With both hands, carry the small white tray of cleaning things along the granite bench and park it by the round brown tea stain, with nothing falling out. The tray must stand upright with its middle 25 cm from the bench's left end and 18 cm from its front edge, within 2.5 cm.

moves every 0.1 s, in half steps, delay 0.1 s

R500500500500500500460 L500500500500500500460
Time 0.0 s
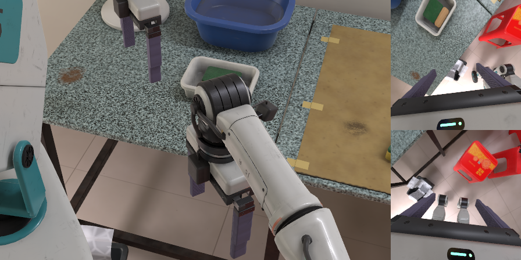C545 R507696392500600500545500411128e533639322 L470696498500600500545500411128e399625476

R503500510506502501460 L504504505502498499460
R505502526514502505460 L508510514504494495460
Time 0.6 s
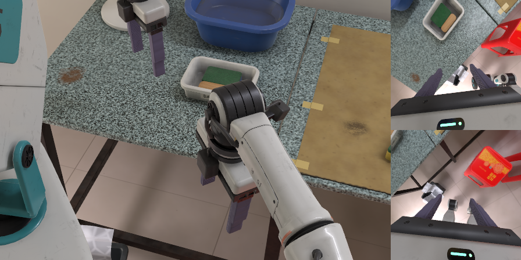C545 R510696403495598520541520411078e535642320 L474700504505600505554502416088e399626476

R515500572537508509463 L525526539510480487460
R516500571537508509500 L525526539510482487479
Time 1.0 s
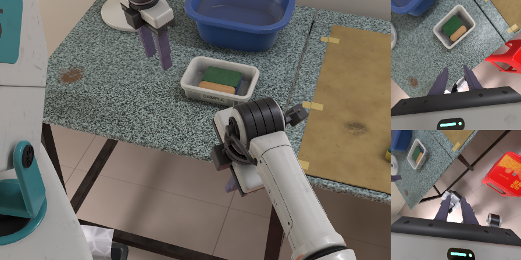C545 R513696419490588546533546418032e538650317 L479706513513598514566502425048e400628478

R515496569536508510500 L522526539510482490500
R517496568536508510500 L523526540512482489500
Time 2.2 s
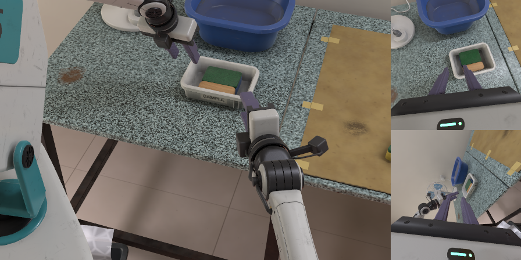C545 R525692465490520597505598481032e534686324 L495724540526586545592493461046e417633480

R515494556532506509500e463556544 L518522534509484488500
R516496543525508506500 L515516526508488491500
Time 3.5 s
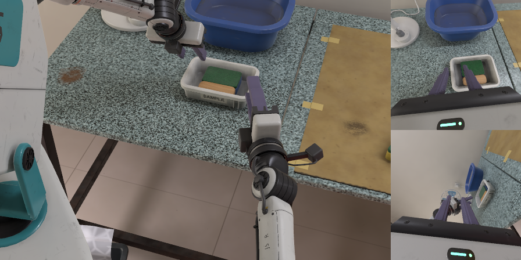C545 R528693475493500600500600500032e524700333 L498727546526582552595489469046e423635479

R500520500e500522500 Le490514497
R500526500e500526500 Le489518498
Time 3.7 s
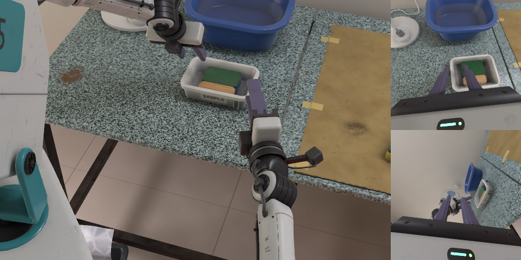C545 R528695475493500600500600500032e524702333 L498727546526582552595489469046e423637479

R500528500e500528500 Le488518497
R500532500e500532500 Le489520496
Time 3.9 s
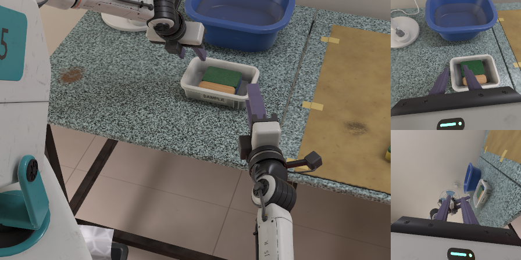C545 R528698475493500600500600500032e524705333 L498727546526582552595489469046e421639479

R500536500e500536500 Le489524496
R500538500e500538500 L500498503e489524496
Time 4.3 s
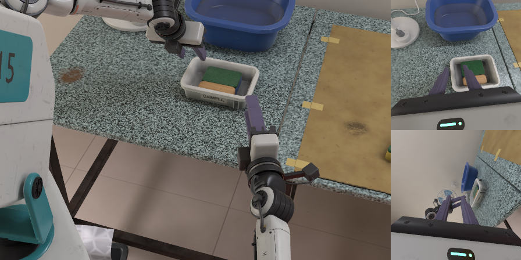C545 R528706475493500600500600500032e524713333 L498727546526582552595489469046e419644478

R500544500e496544501 L500500500e491524494
R500542500e497542502 Le491526494
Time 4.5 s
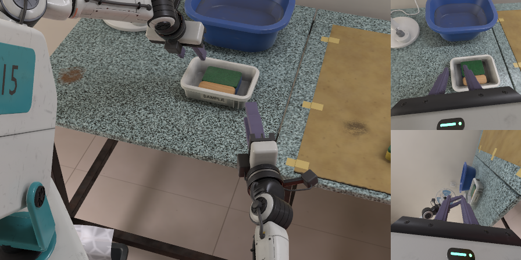C545 R528711475493500600500600500032e524717333 L498727546526582552595489469046e418646478

R500540500e498540501 Le491526494
R500536500e500538500 Le494526495
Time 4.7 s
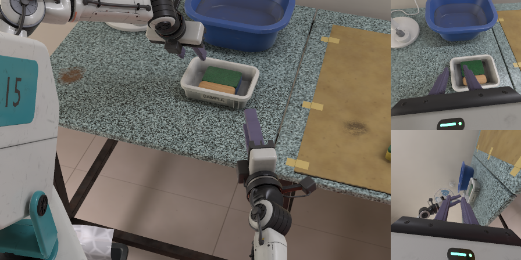C545 R528717475493500600500600500032e523724333 L498727546526582552595489469046e417651477

R500536500e500538500 Le494526495
R500536500e501536502 Le495526494
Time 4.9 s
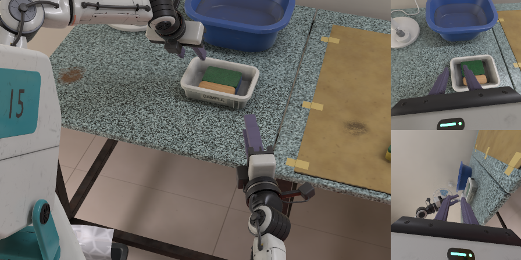C545 R528720475493500600500600500032e523726333 L498727546526582552595489469046e417652477

R500536500e503536500 L500500500502500499500e495528494
R500536500e503536500 Le495530494
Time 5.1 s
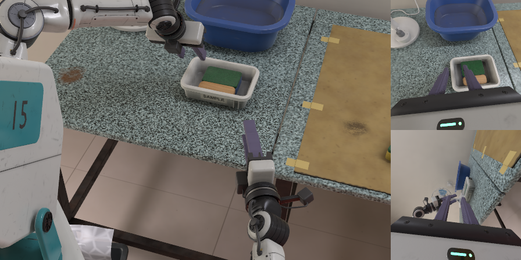C545 R528725475493500600500600500032e523733333 L498727546526581552595489469046e416657476

R500538500e503536500 L500500500500500500500e498530494
R500536500e504534499 Le501530494
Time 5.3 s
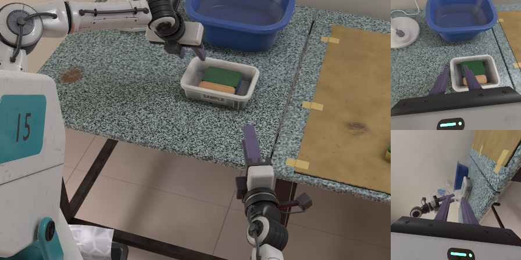C545 R528728475493500600500600500032e524735333 L498727546527581552594489469046e415659475

R500532500e507530500 Le501532494
R500528500e504528499 Le501528494
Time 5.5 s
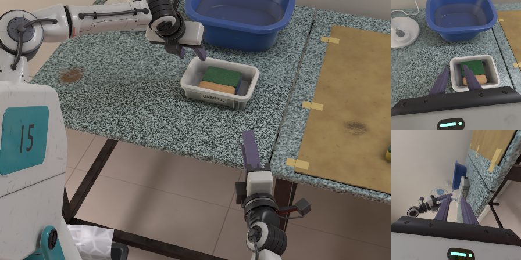C545 R528732475493500600500600500032e524739333 L498727546526581552595489469046e415662475

R500524500e500524500 Le500520497
R500520500e498520501 L500502500e500516497
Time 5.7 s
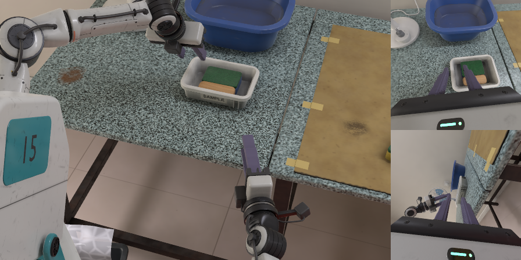C545 R528735475493500600500600500032e525742333 L498727546527581552594489469046e415665474

R500518500e498518501 Le500514497
R500516500e500514500
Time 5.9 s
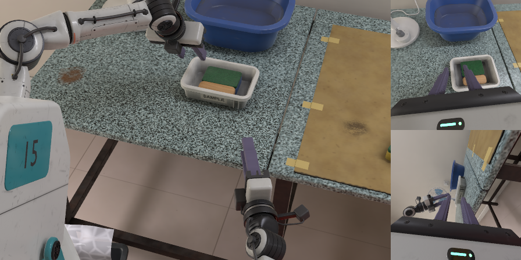C545 R528737475493500600500600500032e525744333 L498727546526581552595489469046e415667474

R500508500e500508500
hold
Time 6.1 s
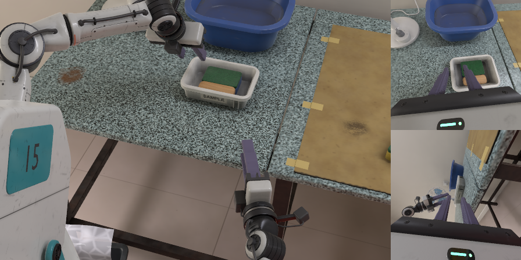C545 R528738475493500600500600500032e524746333 L498727546527581552594489469046e415668474

hold
hold
L498522504
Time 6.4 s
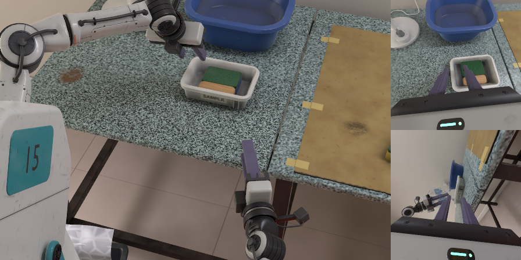C545 R528738475493500600500600500032e525746333 L498727546527581552594489469046e415668474

L496542508
L497556512
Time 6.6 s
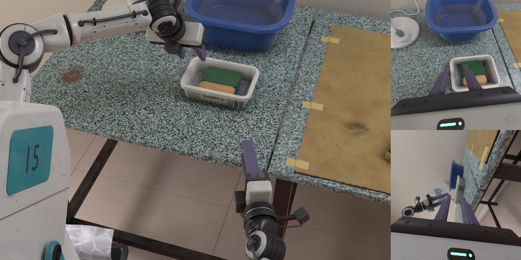C545 R528738475493500600500600500032e525746333 L498730546526581552595489469046e415670474

L498562511
L500558513
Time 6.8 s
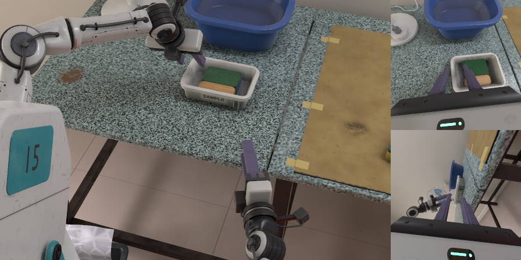C545 R528738475493500600500600500032e525746333 L498735547526581552595489469046e415671475

L500548510
L502534506
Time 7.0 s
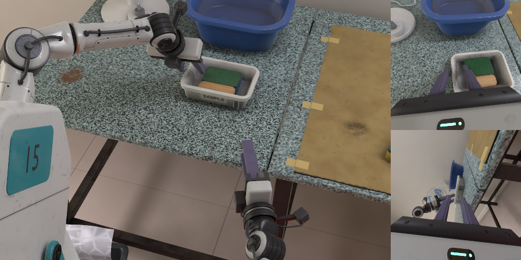C545 R528738475493500600500600500032e525746333 L498741549526581552595489469046e416673476

L499534506
L498530504
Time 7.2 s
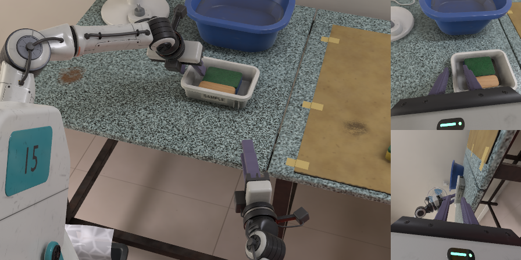C545 R528738474493500600500600500032e525746333 L498743549528581552594488469045e416674477

hold
hold
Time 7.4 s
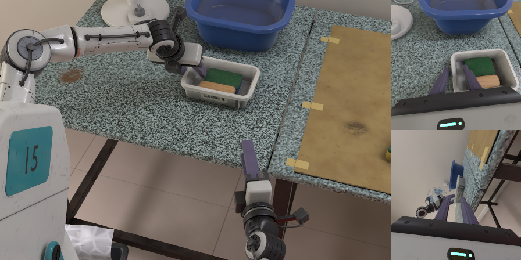C545 R528738474493500600500600500032e524746333 L498744549528580552594487469046e416675477

hold
hold
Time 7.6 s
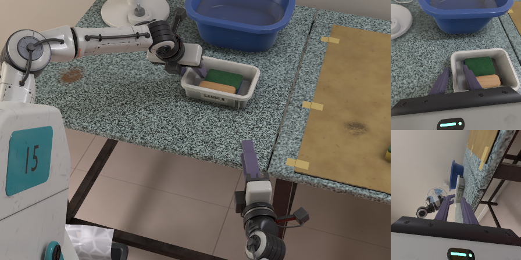C545 R528738474493500600500600500032e524746333 L498745549528581552594487469046e416675477

L495506504498498504485
L495498504
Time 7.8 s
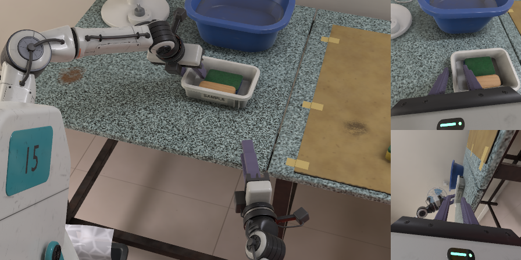C545 R528738474493500600500600500032e524746333 L498745549528581552594487469046e416675477

L497496502
hold
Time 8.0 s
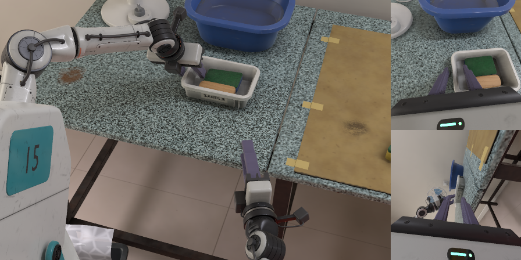C545 R528738475493500600500600500032e524746333 L498745550527581551594488470032e416675477

L503508500501500502500
L501516502
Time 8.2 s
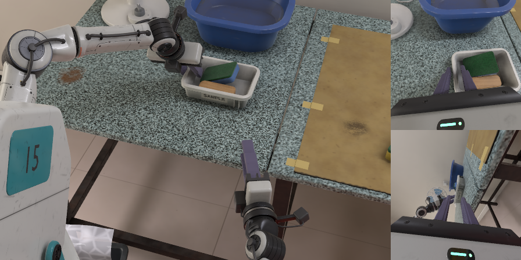C545 R528738475493500600500600500032e524746333 L498744550527582551595488470031e417675477

L500518500
hold
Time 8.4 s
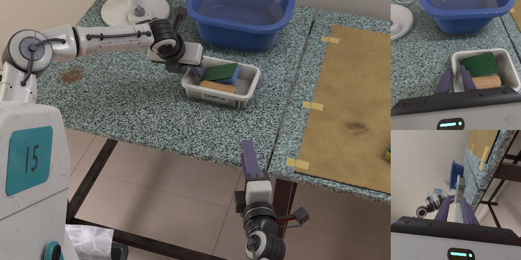C545 R528738474493500600500600500032e524746333 L498744550527581552595488470030e417675477

hold
hold
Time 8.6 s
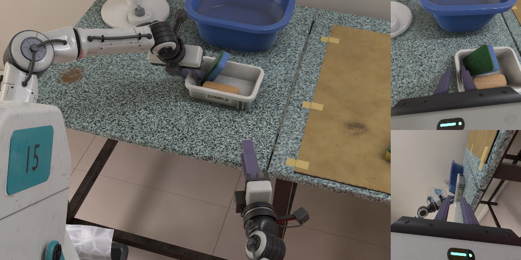C545 R528739475493500600500600500032e525746333 L498747550526582552595489470031e417675477

L500500500
hold
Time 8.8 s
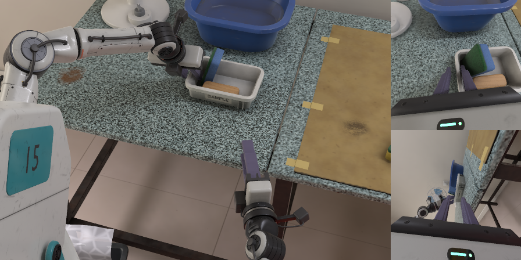C545 R528738475493500600500600500032e525746333 L498747550526581552595489470031e417675477

hold
hold
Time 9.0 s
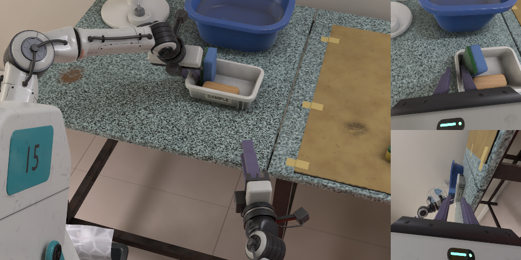C545 R528738475493500600500600500032e525746333 L498747550526581552595489470031e417675477

hold
hold
L502472499
